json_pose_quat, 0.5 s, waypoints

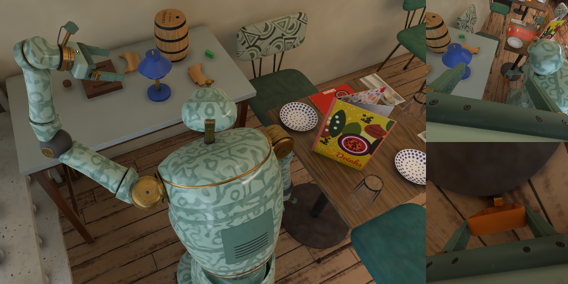R 229 -421 103, -6 -14 -99, -94 34 0, 90. L 472 212 1185, 8 -85 -52, -100 -8 -1, 110. Base. Camera -341 281 1850, 53 -26 -81, -43 -90 2
{"right": {"position": [0.229, -0.421, 0.103], "rotation": [0.065, 0.573, -0.816, 0.043], "gripper": 0.090}, "left": {"position": [0.472, 0.212, 1.185], "rotation": [0.329, 0.641, -0.591, 0.363], "gripper": 0.110}, "base": [0.000, 0.000, 0.000]}

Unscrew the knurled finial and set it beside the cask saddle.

{"right": {"position": [0.233, -0.428, 0.103], "rotation": [0.067, 0.573, -0.816, 0.042], "gripper": 0.080}}
